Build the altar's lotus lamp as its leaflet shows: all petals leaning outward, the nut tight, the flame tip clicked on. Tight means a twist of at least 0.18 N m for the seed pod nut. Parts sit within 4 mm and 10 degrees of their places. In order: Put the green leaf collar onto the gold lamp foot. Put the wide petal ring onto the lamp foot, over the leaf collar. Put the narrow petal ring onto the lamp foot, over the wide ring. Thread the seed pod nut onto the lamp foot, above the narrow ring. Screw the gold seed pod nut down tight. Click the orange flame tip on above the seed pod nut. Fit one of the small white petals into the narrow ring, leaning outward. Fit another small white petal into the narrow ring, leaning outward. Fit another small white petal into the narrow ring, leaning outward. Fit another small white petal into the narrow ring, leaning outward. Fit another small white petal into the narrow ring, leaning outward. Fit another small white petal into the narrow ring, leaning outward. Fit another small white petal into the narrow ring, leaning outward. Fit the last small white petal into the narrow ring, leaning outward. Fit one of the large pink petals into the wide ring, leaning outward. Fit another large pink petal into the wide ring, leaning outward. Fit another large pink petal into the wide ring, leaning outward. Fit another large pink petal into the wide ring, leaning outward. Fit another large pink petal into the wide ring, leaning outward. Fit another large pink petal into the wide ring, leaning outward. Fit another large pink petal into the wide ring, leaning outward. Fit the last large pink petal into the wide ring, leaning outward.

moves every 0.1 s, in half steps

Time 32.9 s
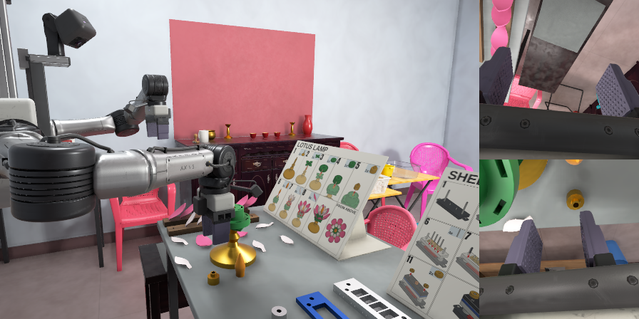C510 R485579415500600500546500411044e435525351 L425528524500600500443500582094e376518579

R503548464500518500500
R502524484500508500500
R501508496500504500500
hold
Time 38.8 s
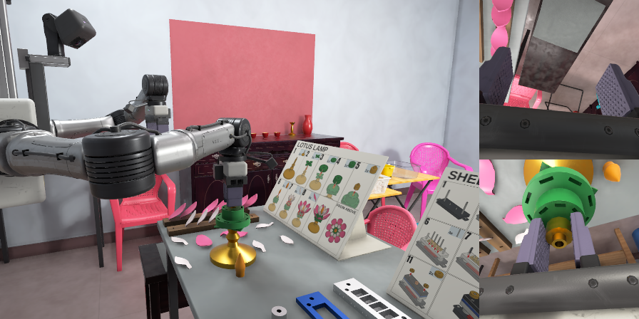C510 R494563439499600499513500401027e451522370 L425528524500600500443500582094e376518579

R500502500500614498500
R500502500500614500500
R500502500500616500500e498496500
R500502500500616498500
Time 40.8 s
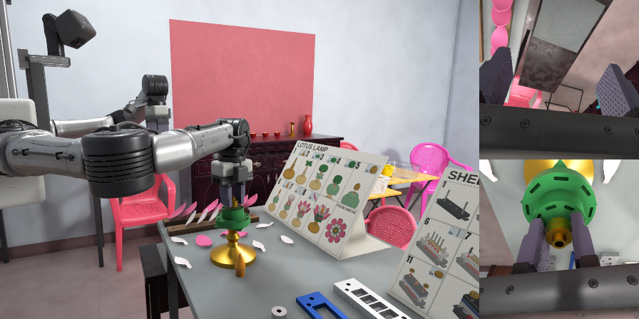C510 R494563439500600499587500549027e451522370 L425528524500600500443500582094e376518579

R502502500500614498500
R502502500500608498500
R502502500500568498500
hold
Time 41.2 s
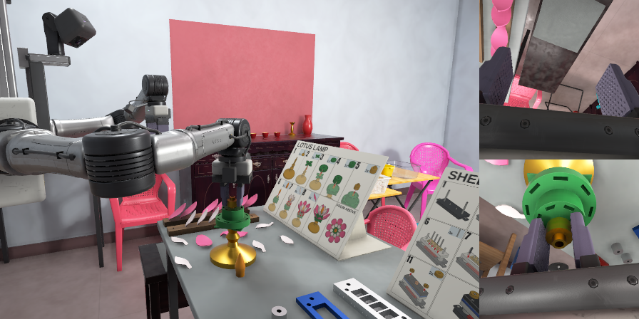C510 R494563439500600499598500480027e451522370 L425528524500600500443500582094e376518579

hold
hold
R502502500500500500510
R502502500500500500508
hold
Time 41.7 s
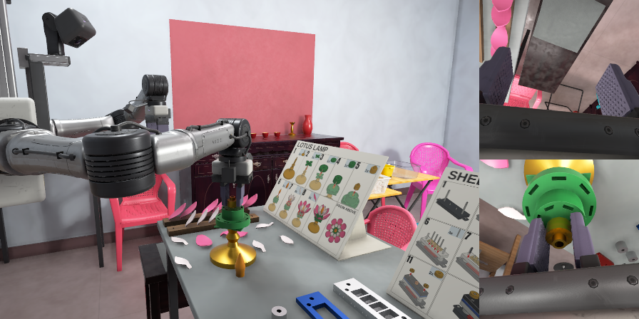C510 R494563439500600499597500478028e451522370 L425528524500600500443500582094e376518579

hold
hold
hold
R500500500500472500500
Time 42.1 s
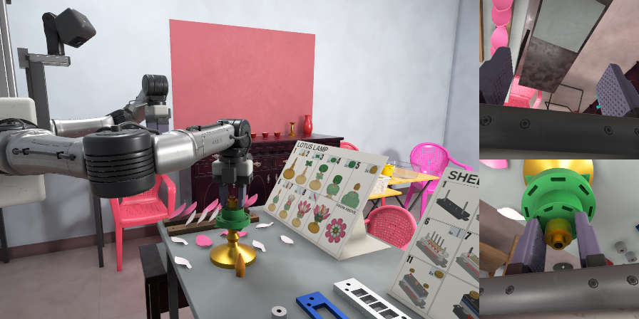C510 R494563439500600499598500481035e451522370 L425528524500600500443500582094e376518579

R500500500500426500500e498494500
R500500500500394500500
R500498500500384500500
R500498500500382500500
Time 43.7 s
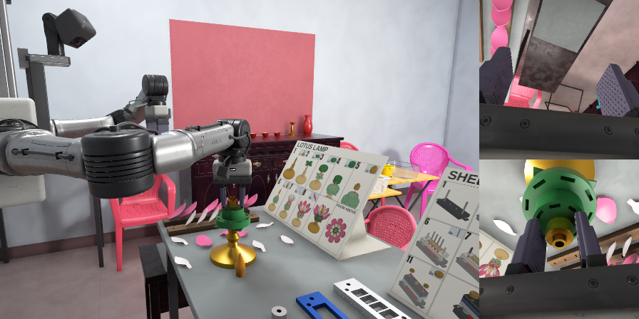C510 R494563439500600500401500488035e451522370 L425528524500600500443500582094e376518579

R500500500500382500500
R500500500500382500500
R500500500500382500500e500494502
R500500500498410500465
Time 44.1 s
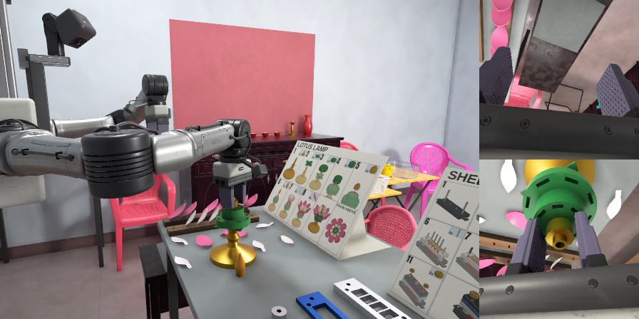C510 R494563439500600500445500417035e451522370 L425528524500600500443500582094e376518579

R500498500500456500500
hold
R500500500500500500500
hold
hold
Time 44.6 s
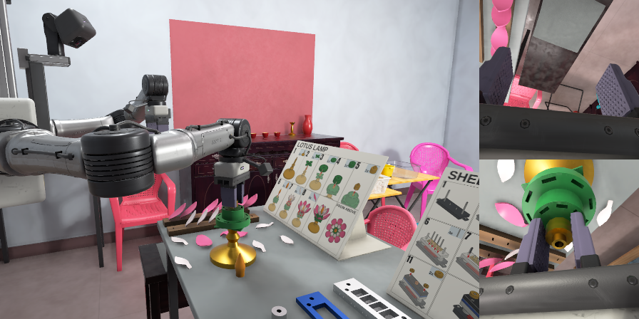C510 R494563439500600500454500411027e451522370 L425528524500600500443500582094e376518579

R500500500500528500500
R500500500500574500500
R500502500500606500500
R500502502500616500500
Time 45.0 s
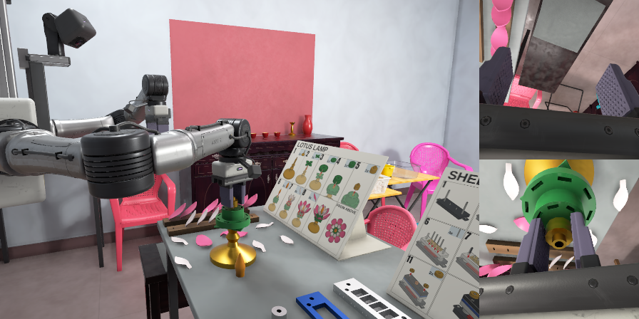C510 R494563439500600500419500442027e451522370 L425528524500600500443500582094e376518579

R500502502500618500500e498494500
R500502502500618498500
R500502502500618498500
R502502502500618500500
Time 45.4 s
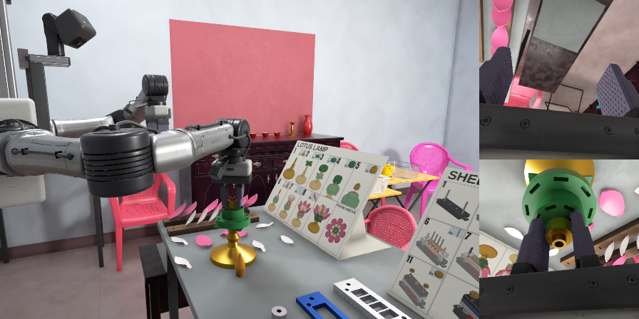C510 R494563439500600500404500527027e451522370 L425528524500600500443500582094e376518579

R502502502502618500500
R502502502500618498500
R502502502500618498500e498494500
R502502502500618498500
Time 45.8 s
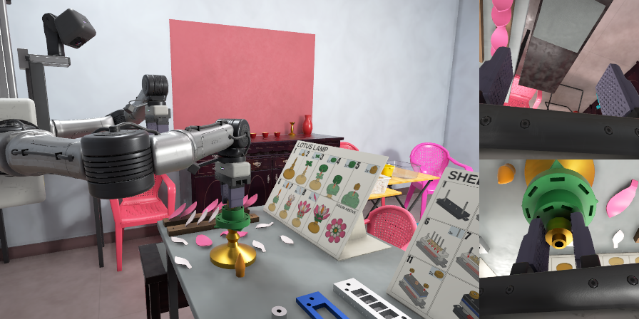C510 R494563439500600500460501592027e451522370 L425528524500600500443500582094e376518579

R502502502500618498500
R502502502500618498500
R502502500500618498500
R502502500500618498500e500498500
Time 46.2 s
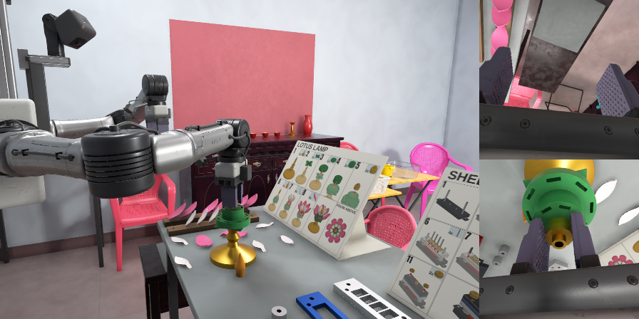C510 R494563439501600499546500589027e451522370 L425528524500600500443500582094e376518579

R502502500500618498500
R502502500500620498500
R502502500500618498500
R502502500500618498500e498494500
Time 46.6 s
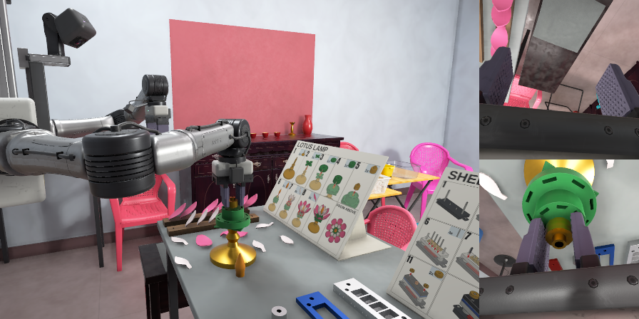C510 R494563439500600499598500520027e451522370 L425528524500600500443500582094e376518579

R502502500500592498500
R502500500500544498500
hold
hold
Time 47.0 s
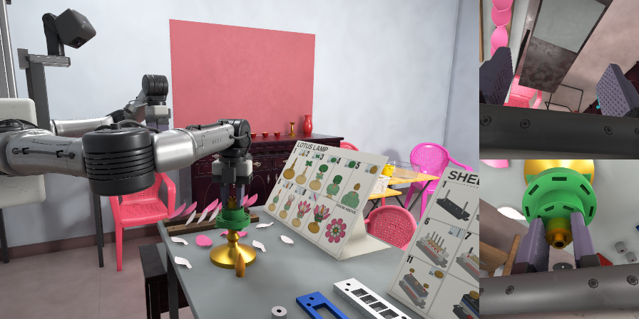C510 R494563439500600499598500478027e451521370 L425528524500600500443500582094e376518579

R502500500500500498510
R502500500500500498508
hold
hold
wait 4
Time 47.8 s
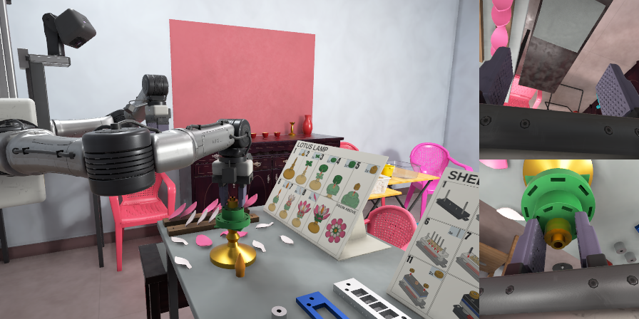C510 R495563439500600499598499478035e451521370 L425528524500600500443500582094e376518579

R498502500500492500500
R500500500500452500500
R500500500500408500500
R500500500500388500500
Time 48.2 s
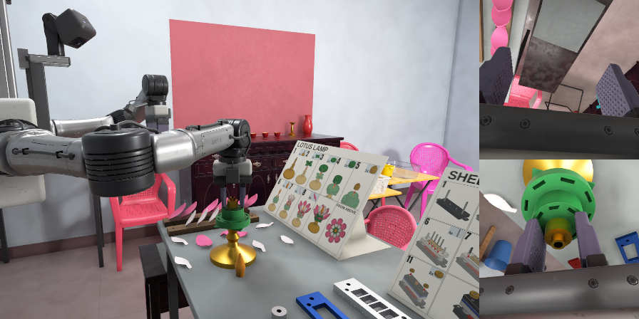C510 R494563439501600499599499514035e451522370 L425528524500600500443500582094e376518579

R500500500500384500500
R500500500498386500500e500494502
R500500500498386500500
R500500500500384502500
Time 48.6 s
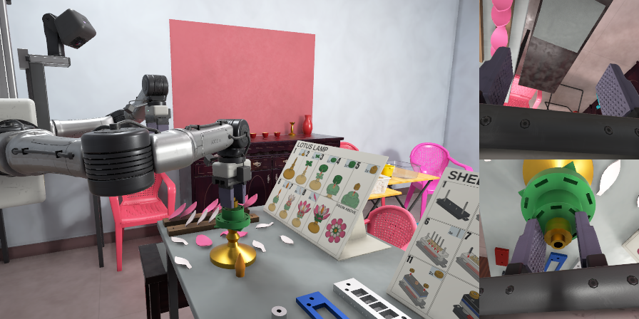C510 R494563439501600499554500584035e451521370 L425528524500600500443500582094e376518579

R500500500500384502500
R500500500500384500500
R500502500500384500500e500494502
R500500500500384500500
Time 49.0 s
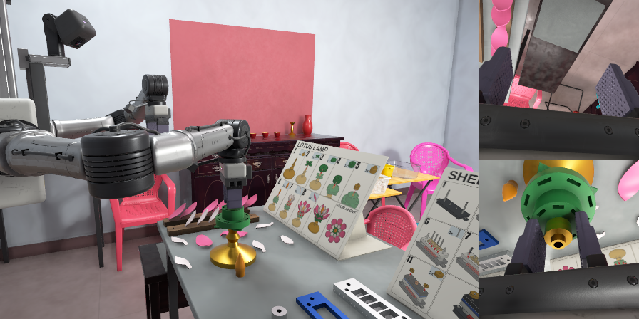C510 R494564439501600500469500595035e451521370 L425528524500600500443500582094e376518579

R500498500500384500500
R498500500498384500500
R500500500498386500500
R500500500500386500500
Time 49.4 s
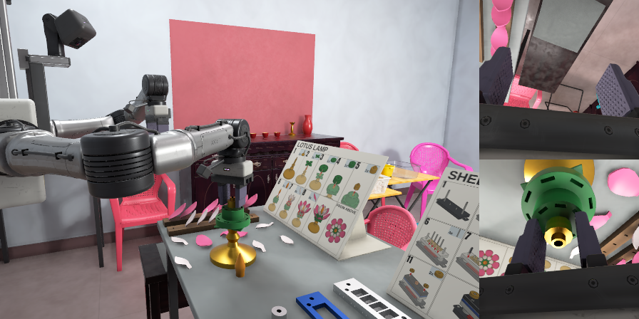C510 R494563439501600500407501538035e451522370 L425528524500600500443500582094e376518579

R500502500500384500500e500498500
R500500500500384500500
R500500500498384500500
R500500500498384500500
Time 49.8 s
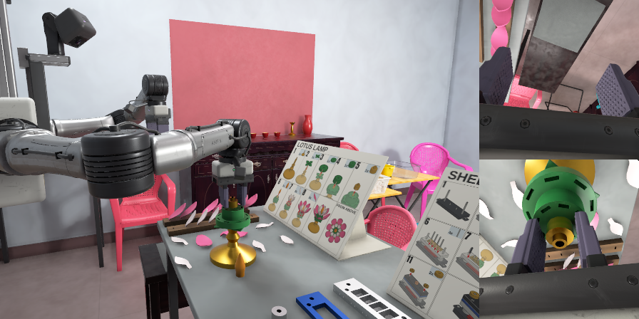C510 R494563439500600500411500454035e451522370 L425528524500600500443500582094e376518579

R500500500500384500500e500498502
R500500498500384500500
R500500498500384500500
R500500500500386500500
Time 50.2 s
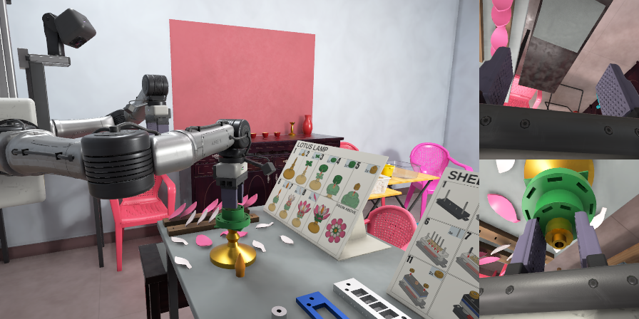C510 R494563439500600500479500402035e451522370 L425528524500600500443500582094e376518579

R500500500498392500465e500496502
R500500500498432500500
hold
hold
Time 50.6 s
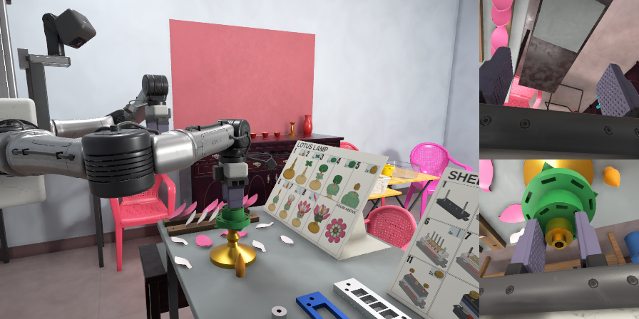C510 R494563439500600499530499405031e451522370 L425528524500600500443500582094e376518579

hold
hold
hold
hold
R500500500500548500500
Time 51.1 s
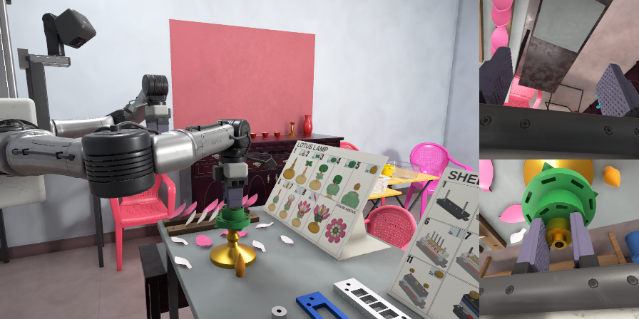C510 R494563439500600499530499404026e451522370 L425528524500600500443500582094e376518579

R500500500502596500500
R500500500502614500500
R500500500500614500500e500494502
R500500500500616500500
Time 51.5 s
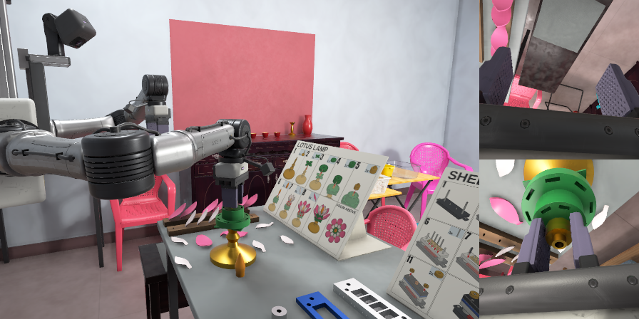C510 R494563439500600500454499411026e451522370 L425528524500600500443500582094e376518579

R500500500502616500500
R500500502500616500500
R500500502500616498500
R500500502500616498500e498498498
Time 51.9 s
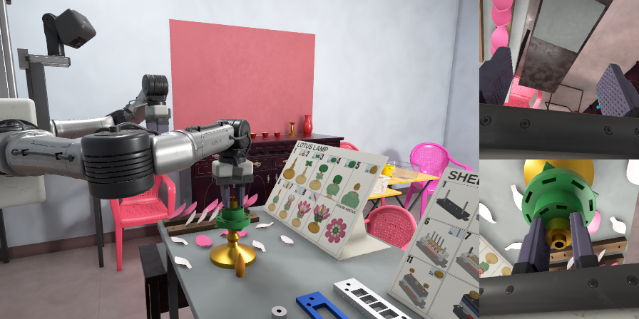C510 R494563439500600500402500479026e451522370 L425528524500600500443500582094e376518579

R500500502502616498500
R500500502502616498500
R502500502500616498500
R502500502500616498500e498496500
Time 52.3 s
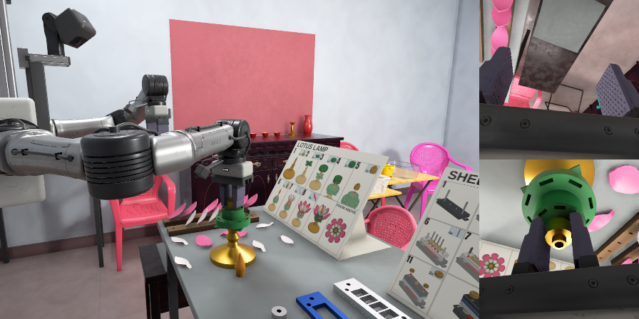C510 R494563439500600500421500561025e451522370 L425528524500600500443500582094e376518579

R502500502500614498500
R502500502500616498500
R502500502500616498500
R502500502500616498500e500494502
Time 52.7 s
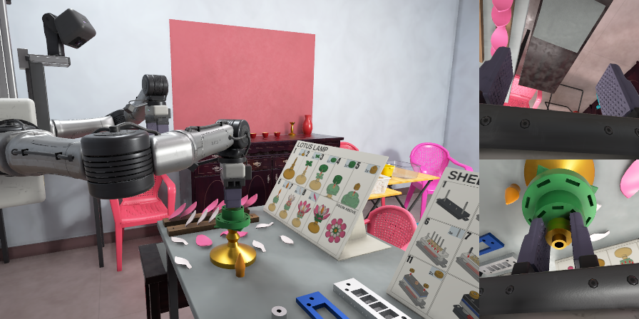C510 R494564439500600500496500600025e451522370 L425528524500600500443500582094e376518579

R502500502500616498500
R502500500500616498500
R502500500500614498500
R502500500500616498500
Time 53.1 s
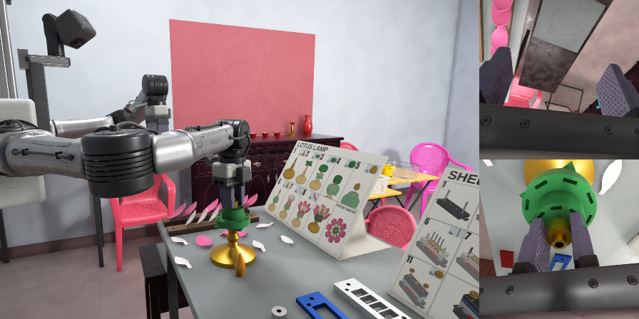C510 R494564439500600499574500568025e451522370 L425528524500600500443500582094e376518579

R502500500500616498500e500498500
R502500500500616498500
R502500500500608498500
R502500500500568498500
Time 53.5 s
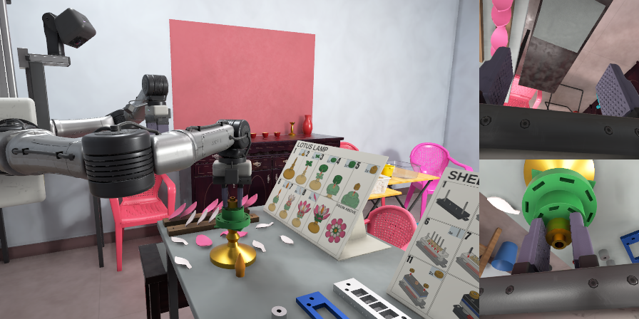C510 R494564439500600499599500489025e451522370 L425528524500600500443500582094e376518579

hold
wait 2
R502500500500500498510
hold
hold
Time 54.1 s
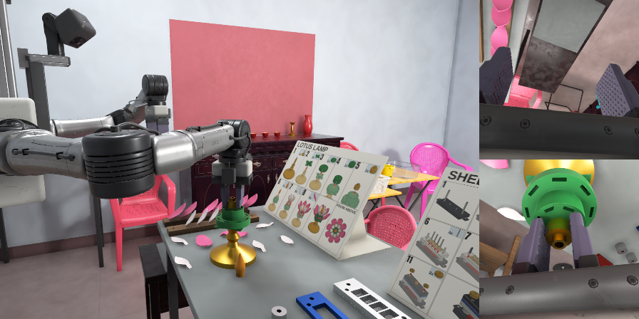C510 R494564439500600499598500478025e451522370 L425528524500600500443500582094e376518579

hold
hold
hold
R498500500500474500500
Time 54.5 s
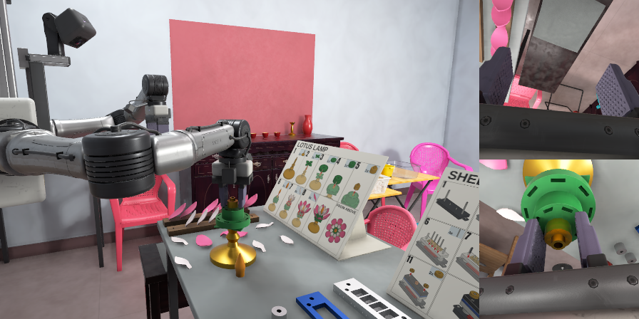C510 R494564439501600499598499481035e451522370 L425528524500600500443500582094e376518579

R498500500500428500500e500494502
R500500500498396500500
R502500500498386500500
R500500500500384502500
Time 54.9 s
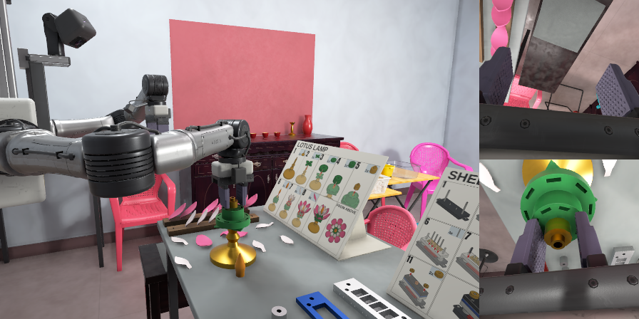C510 R494564439501600499584500554035e451522370 L425528524500600500443500582094e376518579

R500500500500384502500
R500500500500384500500e498494500
R500500500500386500500
R500498500500386500500
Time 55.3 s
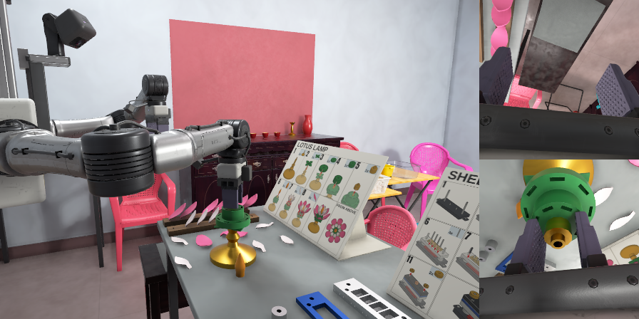C510 R494564439501600500513500599035e451521370 L425528524500600500443500582094e376518579

R500500500500384500500
R498502500498384500500
R498502500498384500500e500494502
R500500500500384500500
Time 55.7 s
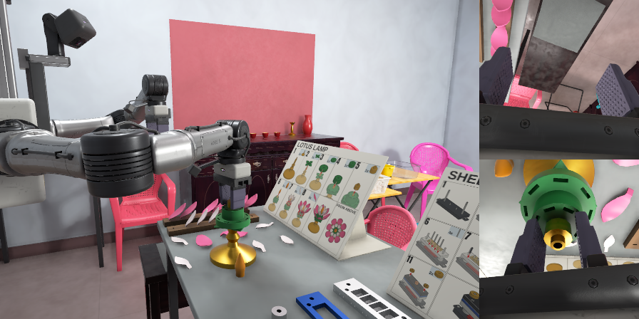C510 R494564439501600500432501573035e451522370 L425528524500600500443500582094e376518579

R502498500500384500500
R500500500500384502500
R500500500498384500500
R500500500498386500500
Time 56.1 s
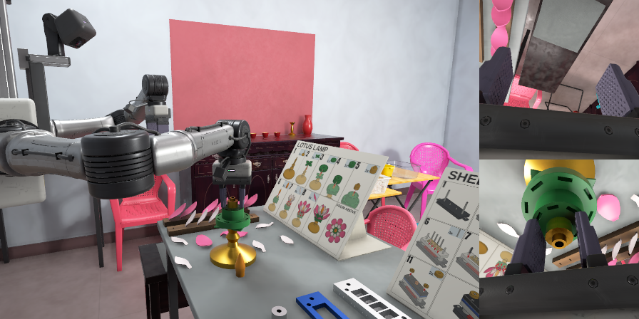C510 R494564439501600500400501495035e451522370 L425528524500600500443500582094e376518579

R500500500500384500500e500494502
R500500500500384500500
R500498498500384500500
R500500500500386500500
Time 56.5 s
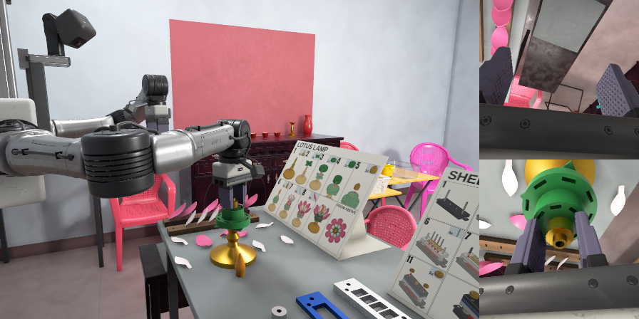C510 R494563439500600500440500420035e451522370 L425528524500600500443500582094e376518579

R500502500498386500500
R500500500498384500500
R500500500500384502500e500494502
R500500500500410502465
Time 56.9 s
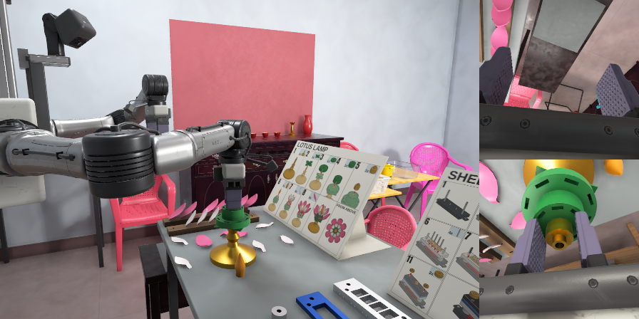C510 R494564439499600499520500402035e451522370 L425528524500600500443500582094e376518579

R500498500500456500500
hold
hold
hold
hold
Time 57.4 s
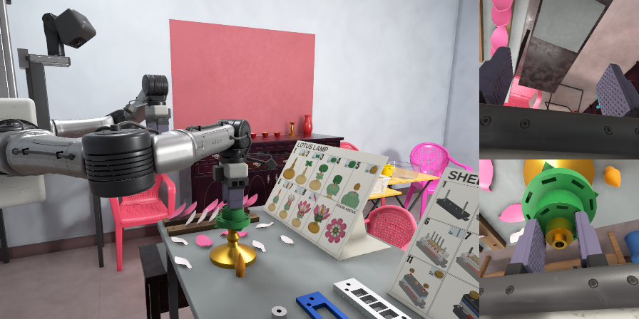C510 R494564439500600499530499405035e451522370 L425528524500600500443500582094e376518579

hold
hold
hold
hold
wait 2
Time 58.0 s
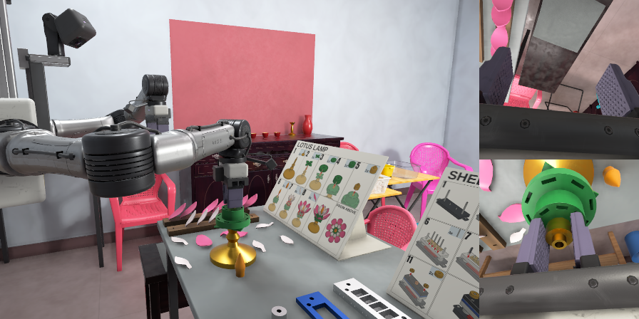C510 R494564439500600499530499405027e451522370 L425528524500600500443500582094e376518579

R500500500500548500500
R500500500500596500500
R500502500500614498500
R500502500500616498500
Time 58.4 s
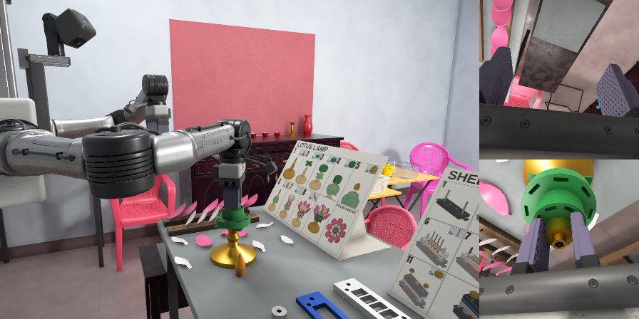C510 R494564439500600499474499403027e451522370 L425528524500600500443500582094e376518579

R500502500500616500500e498494500
R500502500502616500500
R500502502502616498500
R500502502500616498500
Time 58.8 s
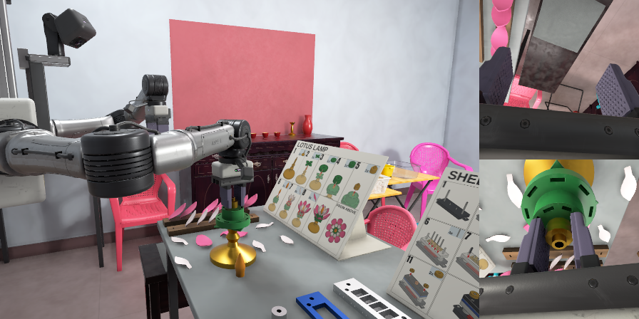C510 R494564439500600500409500458027e451522370 L425528524500600500443500582094e376518579

R500502502500616500500
R500502502500616500500
R500502502500616498500e498494500
R500502502500616498500
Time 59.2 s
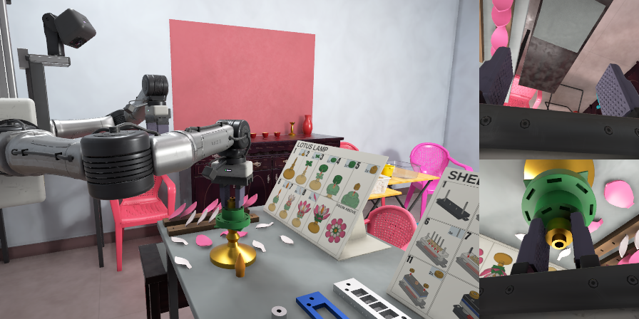C510 R494564439500600500410500543027e451522370 L425528524500600500443500582094e376518579

R502502502500616498500
R502502502500616498500
R502502502500616498500
R502502502500614498500e500494502
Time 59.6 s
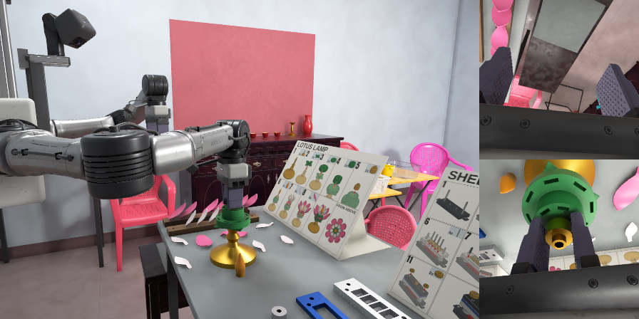C510 R494564439501600500475501597027e451522370 L425528524500600500443500582094e376518579

R502502502500614498500
R502502502500616498500
R502502500502616498500
R502502500502616498500
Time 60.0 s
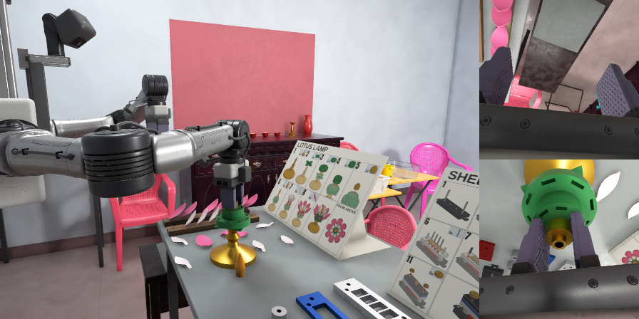C510 R494564439501600499558500582027e451522370 L425528524500600500443500582094e376518579

R502500500500616498500
R502500500500616500500e500494502
R502500500500616498500
R502500500500608498500
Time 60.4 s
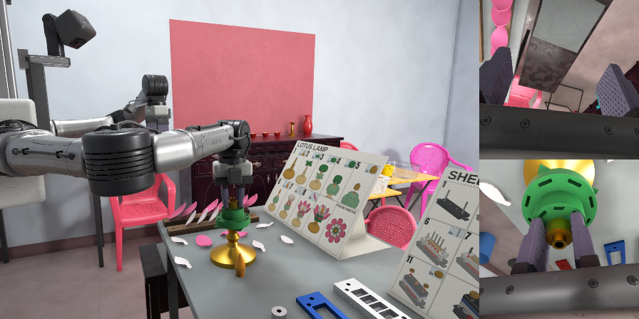C510 R494564439500600499600500508027e451521370 L425528524500600500443500582094e376518579

R502500500500568498500
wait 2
R502500500500500498500
R502500500500500498510
R502500500500500498508
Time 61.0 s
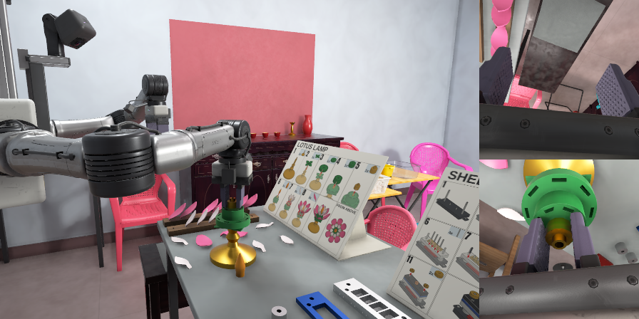C510 R494564439500600499598500478027e451522370 L425528524500600500443500582094e376518579

hold
hold
R500500500500500500500
hold
